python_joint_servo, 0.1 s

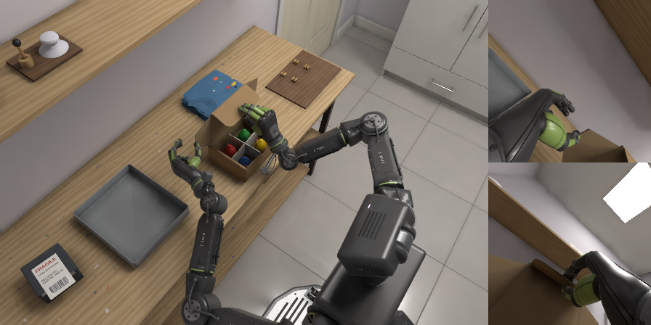R joints 100 55 -119 108 -53 -80 130, 608 -256 1022, 100 -3 7, -7 0 100, 8, tips 15 37 123, 25 59 125, 10 59 125, -10 43 56, -22 42 51. L joints 68 15 -60 87 -2 -46 150, 674 -55 991, 55 -84 -1, -84 -55 0, 36, tips 15 -21 124, 24 -72 125, 6 -73 125, -10 -40 66, -21 -39 60. Torso joints 231. Base. Camera 83 477 2015, 33 -47 -82, -80 -61 3
right.servo_j([1.743, 0.956, -2.071, 1.892, -0.918, -1.395, 2.264])
right.gripper.move(0.008)
right.move_thumb(0.015, 0.037, 0.123)
right.move_index(0.025, 0.059, 0.125)
right.move_middle(0.010, 0.059, 0.125)
right.move_ring(-0.010, 0.043, 0.056)
right.move_little(-0.022, 0.042, 0.051)
left.servo_j([1.183, 0.268, -1.046, 1.526, -0.039, -0.806, 2.611])
left.gripper.move(0.036)
left.move_thumb(0.015, -0.021, 0.124)
left.move_index(0.024, -0.072, 0.125)
left.move_middle(0.006, -0.073, 0.125)
left.move_ring(-0.010, -0.040, 0.066)
left.move_little(-0.021, -0.039, 0.060)
torso.move(0.231)
base.move(0.000, 0.000, 0.000)

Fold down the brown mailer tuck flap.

right.servo_j([1.817, 1.020, -2.081, 2.017, -0.825, -1.352, 2.186])
right.gripper.move(0.040)
right.move_thumb(0.015, 0.022, 0.125)
right.move_index(0.025, 0.078, 0.124)
right.move_middle(0.007, 0.078, 0.124)
right.move_ring(-0.010, 0.040, 0.061)
right.move_little(-0.022, 0.041, 0.055)
left.servo_j([1.181, 0.269, -1.047, 1.527, -0.043, -0.805, 2.613])
left.gripper.move(0.037)
left.move_index(0.023, -0.072, 0.125)
left.move_ring(-0.010, -0.041, 0.066)
torso.move(0.232)
